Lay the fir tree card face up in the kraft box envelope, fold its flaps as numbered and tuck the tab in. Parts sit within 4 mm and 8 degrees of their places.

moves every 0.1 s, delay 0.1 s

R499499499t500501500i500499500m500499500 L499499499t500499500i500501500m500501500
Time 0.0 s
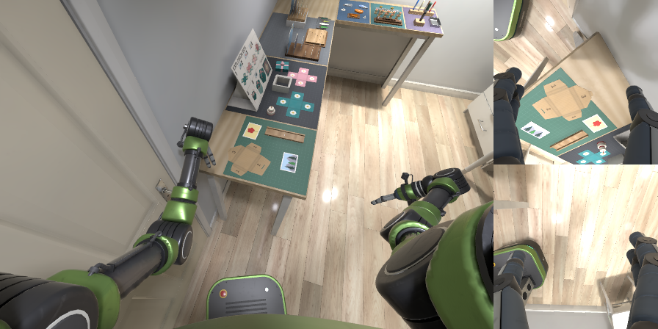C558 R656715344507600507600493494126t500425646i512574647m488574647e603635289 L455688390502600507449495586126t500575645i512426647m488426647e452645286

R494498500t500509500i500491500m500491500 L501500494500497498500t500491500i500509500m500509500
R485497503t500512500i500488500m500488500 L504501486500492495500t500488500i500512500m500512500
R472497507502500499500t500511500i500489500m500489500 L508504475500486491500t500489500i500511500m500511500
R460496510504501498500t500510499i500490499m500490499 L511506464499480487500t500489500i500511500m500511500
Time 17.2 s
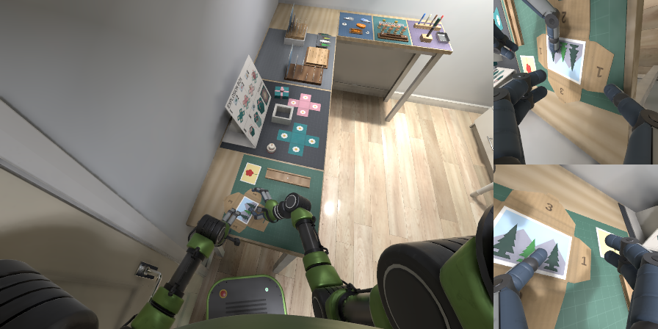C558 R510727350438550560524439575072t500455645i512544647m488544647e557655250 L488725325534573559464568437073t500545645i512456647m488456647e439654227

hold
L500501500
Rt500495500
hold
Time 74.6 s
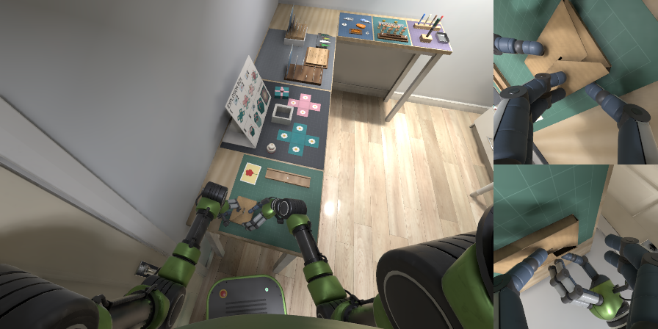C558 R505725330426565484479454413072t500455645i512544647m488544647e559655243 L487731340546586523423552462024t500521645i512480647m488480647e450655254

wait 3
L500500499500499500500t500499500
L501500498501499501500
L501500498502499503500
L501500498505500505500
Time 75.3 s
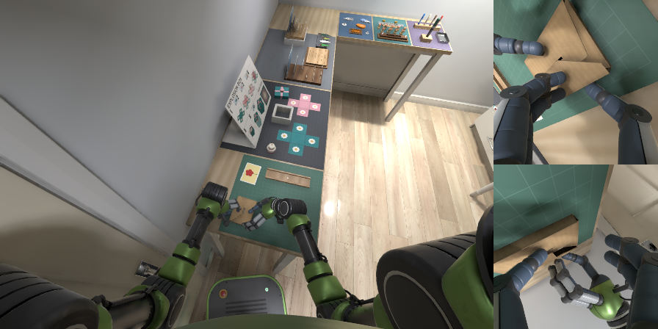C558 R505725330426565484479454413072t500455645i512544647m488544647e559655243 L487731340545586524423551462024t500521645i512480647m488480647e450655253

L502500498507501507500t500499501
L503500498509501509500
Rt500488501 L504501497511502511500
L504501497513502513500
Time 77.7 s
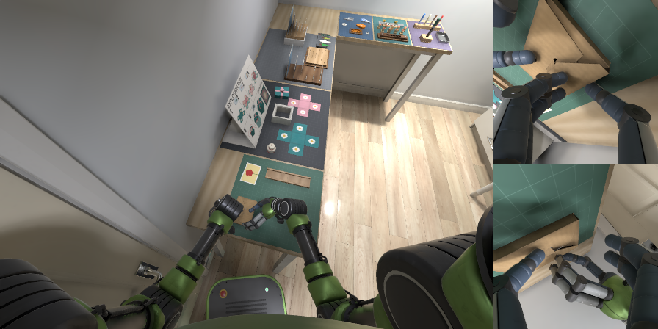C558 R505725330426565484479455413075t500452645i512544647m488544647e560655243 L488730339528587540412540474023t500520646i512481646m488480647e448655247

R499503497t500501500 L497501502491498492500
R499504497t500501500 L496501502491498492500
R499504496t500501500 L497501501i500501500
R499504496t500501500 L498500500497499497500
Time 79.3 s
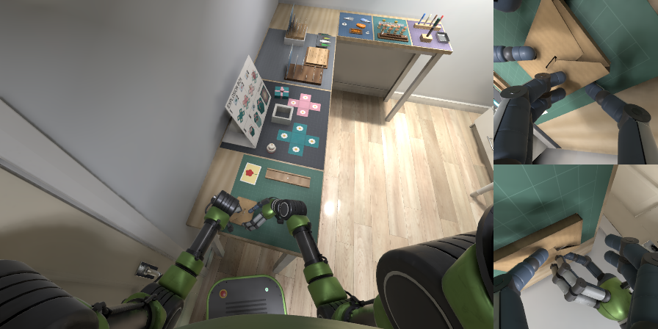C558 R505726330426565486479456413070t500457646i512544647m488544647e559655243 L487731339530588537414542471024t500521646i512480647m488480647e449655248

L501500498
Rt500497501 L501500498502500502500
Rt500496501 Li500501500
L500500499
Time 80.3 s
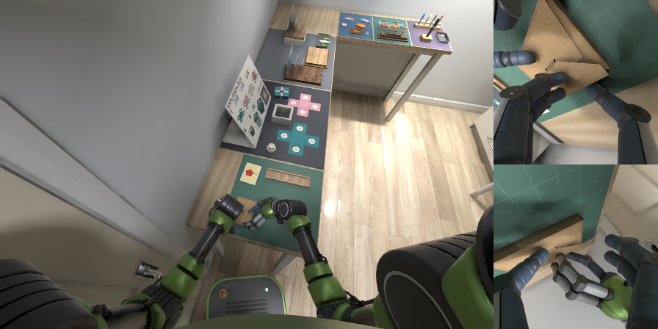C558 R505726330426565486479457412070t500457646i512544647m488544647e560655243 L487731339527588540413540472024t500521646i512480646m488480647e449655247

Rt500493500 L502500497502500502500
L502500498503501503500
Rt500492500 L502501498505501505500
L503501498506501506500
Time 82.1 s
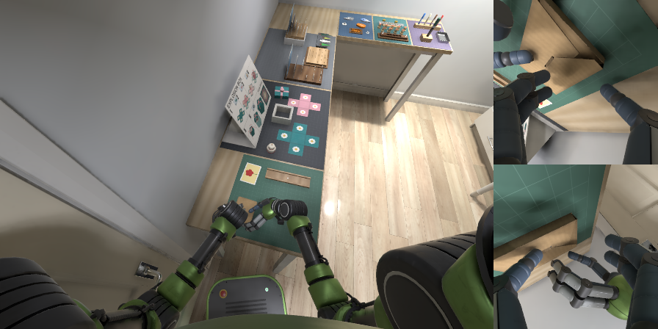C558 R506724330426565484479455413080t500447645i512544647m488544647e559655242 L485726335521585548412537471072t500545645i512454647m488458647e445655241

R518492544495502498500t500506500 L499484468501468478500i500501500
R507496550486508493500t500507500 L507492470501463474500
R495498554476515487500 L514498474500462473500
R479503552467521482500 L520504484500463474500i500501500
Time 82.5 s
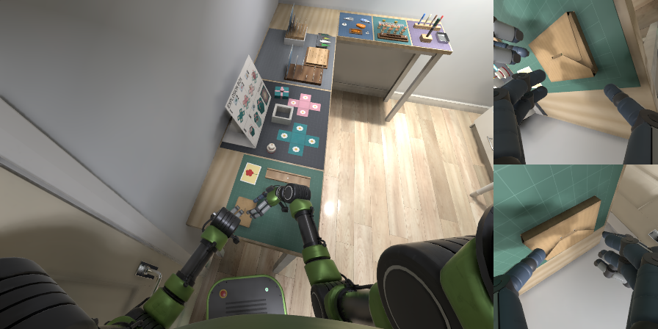C558 R509722345428567481471446421074t500453645i512544647m488544647e556655259 L487722327522579557439557444073t500545646i512455647m488456647e440654233

R468507545463525479500 L522508495500466476500
R464508531464524479500 L521510503500474481500
R467507516469521481500 L518509509500483487500
R476504502479514487500 L513506511500491493500
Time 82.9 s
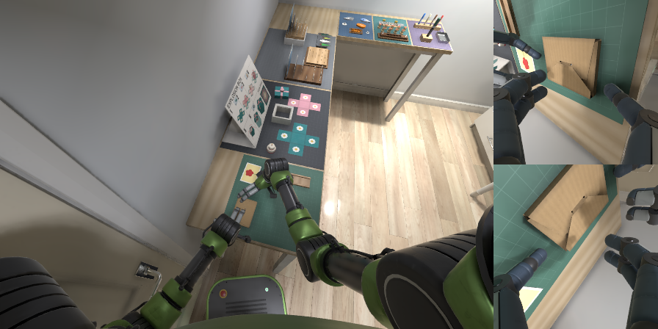C558 R500725356437572471442431456073t500454645i512544647m488544647e548650284 L493725326520574564473567431073t500545646i512455647m488456647e440654232

R485503493 L509504511
R493501490 L506501510
R497500490 L504501507
L502500504
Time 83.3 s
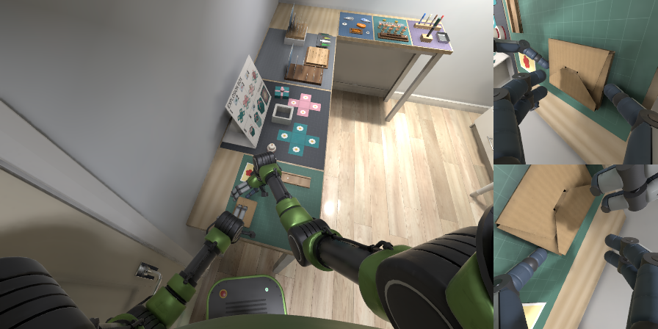C558 R496725354439573468435431466073t500454645i512544647m488544647e546649287 L496726330520574565477567430073t500545646i512455647m488456647e442655236

R499500496
Rt500501500
hold
L500500500
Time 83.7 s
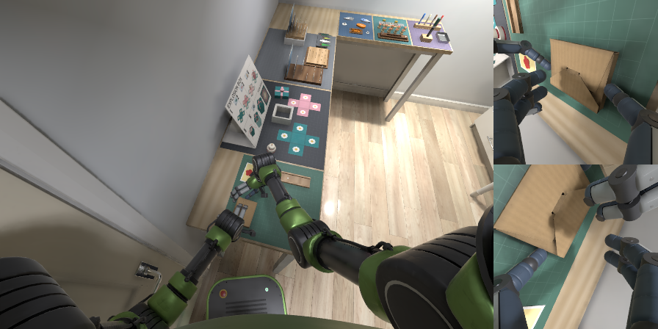C558 R496726353439573468435431466073t500454645i512544647m488544647e546649287 L496726330520574564477567430073t500546646i512455647m488456647e442655236

Lt500500499
hold
hold
R500499498
Lt500499500
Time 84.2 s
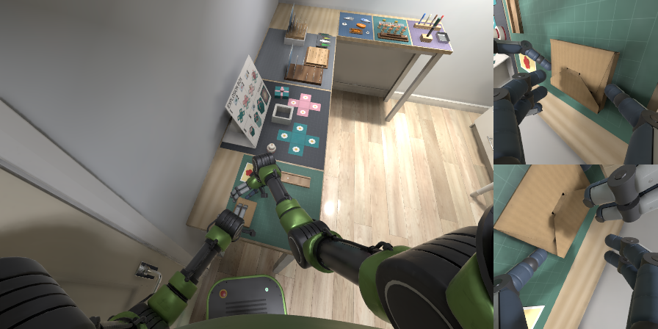C558 R496726353439573468436431466073t500454645i512544647m488544647e546649287 L496726331520574564477567430074t500546645i512455647m488456647e442655236

Rt500501501
R500499498
Rt500502500 Lt500499501
hold
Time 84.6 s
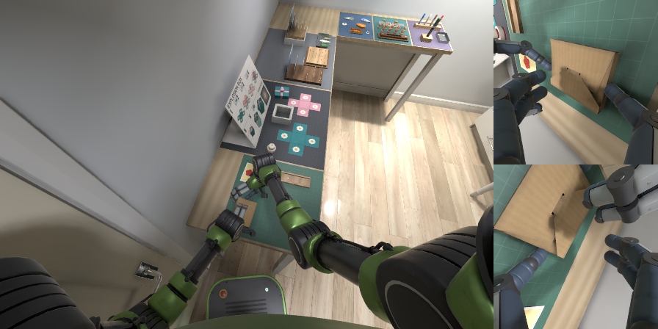C558 R496725353439573468436431466073t500454646i512544647m488544647e546649286 L496726331520574564477567430074t500546645i512455647m488456647e442655236

Lt500498501
hold
Rt500501500
hold
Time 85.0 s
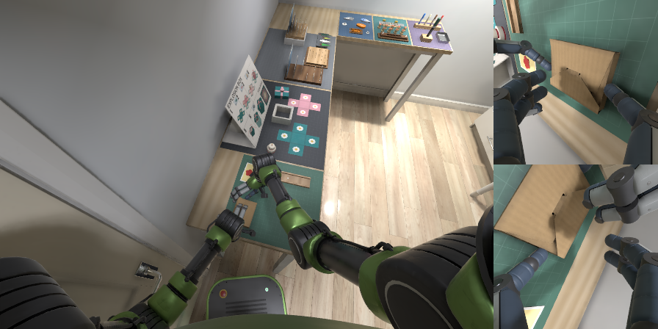C558 R496725353439573468436431466072t500455646i512544647m488544647e546649286 L496726331520574564477567430073t500545646i512455647m488456647e442655236

R500499500500501500500 L500499498
R502498503 L499498495t500499500
R503495507 L498496491500501500500
R506489514500501500500 L500492487
R507482520t500499500 L503487484t500500499
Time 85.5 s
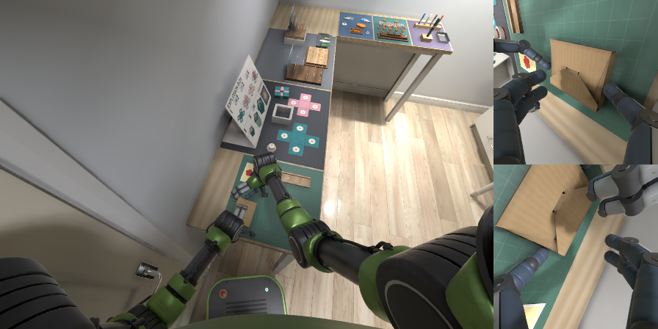C558 R496724355439573468435431467071t500456646i512544647m488544647e546649288 L495725329520574564477567430072t500545646i512455647m488456647e441655235

R509476524 L509482482t500501500
R509473524 L513479483t500501500
R507475520 L515479486
R506480515 L513482489
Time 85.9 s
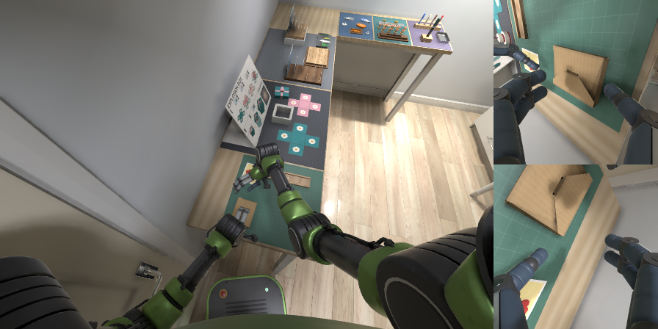C558 R499717362439573469435431467072t500455646i512544647m488544647e546646293 L499719324520574564477567430073t500546646i512455647m488456647e439654233

R503487508
L505494496
hold
hold
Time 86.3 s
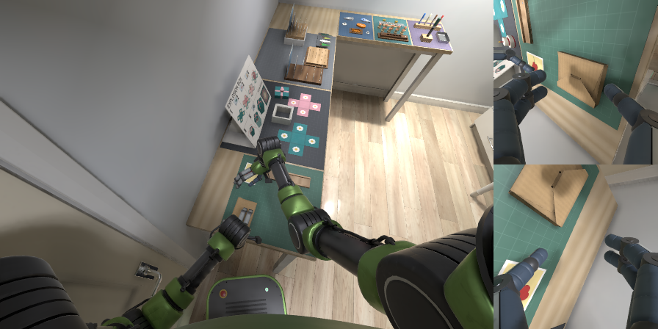C558 R500714364439573469435431467072t500455646i512544647m488544647e546646294 L501717322520574564477567430073t500546646i512455647m488456647e438654233

R500499500
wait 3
L500499498
hold
hold
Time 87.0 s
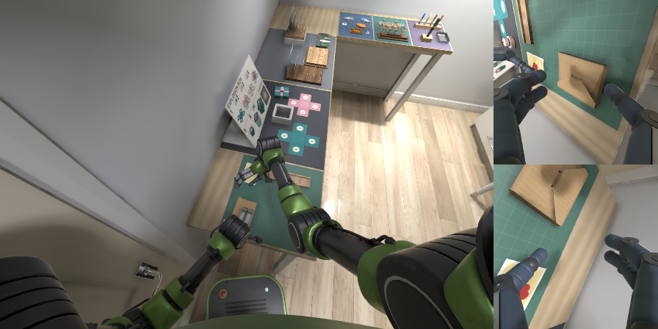C558 R500714365439573469435431467072t500455646i512544647m488544647e546646294 L501716322520574564477567430073t500546646i512455647m488456647e438654233

hold
hold
L503491496
L507482493
L510474491
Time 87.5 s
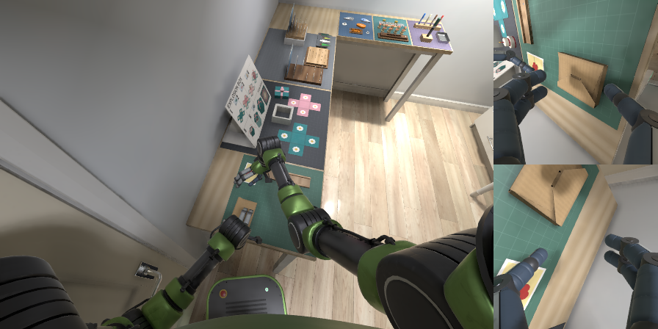C558 R500714365439573469435431467072t500455646i512544647m488544647e546646294 L501715322520574564477567430073t500546646i512455647m488456647e438654233

L510473491
L507480493
hold
hold
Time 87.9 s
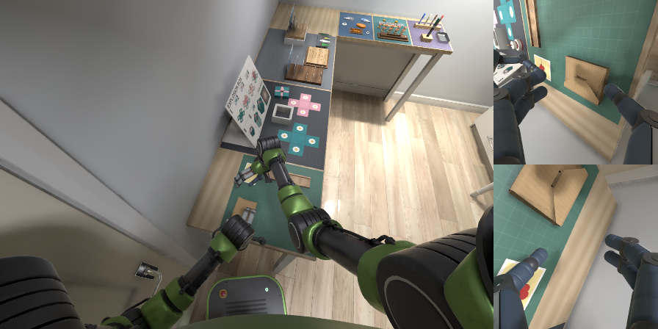C558 R500714365439573469435431467072t500455646i512544647m488544647e546646295 L504708319520574564477567430073t500546646i512455647m488456647e437654234

hold
hold
hold
hold
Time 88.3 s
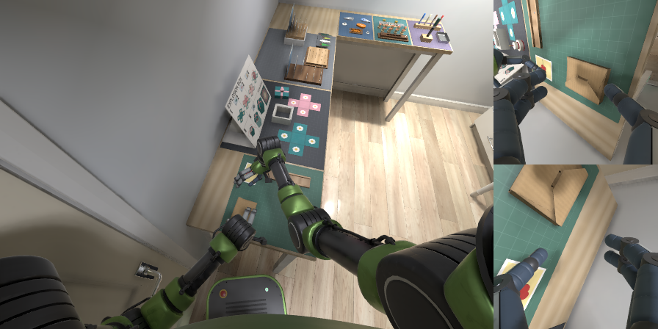C558 R500714365439573469435431467072t500455646i512544647m488544647e546646294 L504707319520574564477567430073t500546646i512455647m488456647e437654234

hold
hold
hold
hold
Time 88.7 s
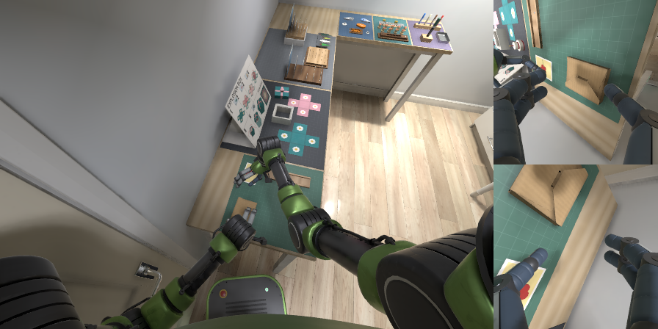C558 R500714365439573469435431467072t500455646i512544647m488544647e546646295 L504707319520574564477567430073t500546646i512455647m488456647e437654234

hold
hold
hold
hold
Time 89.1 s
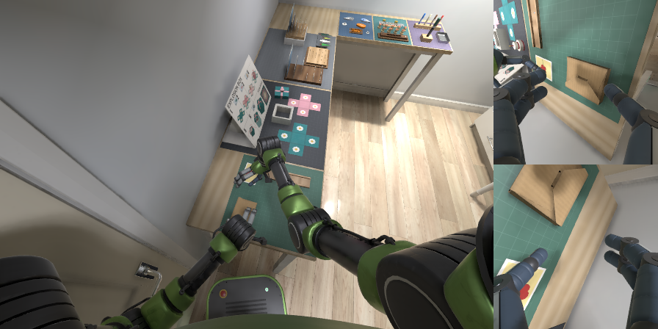C558 R500714365439573469435431467072t500455646i512544647m488544647e546646295 L504707319520574564477567430073t500546646i512455647m488456647e437654234

done
